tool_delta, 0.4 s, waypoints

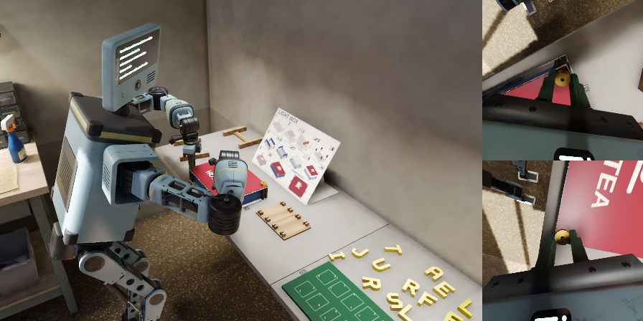R -69 892 1201, -14 97 22, 54 -11 83, 25. L -221 895 1445, -1 100 0, 13 0 99, 25. Base. Camera 1842, 0 51 86, 100 -1 0

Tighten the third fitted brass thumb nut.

R501500503501500486515 L499500500500500485515
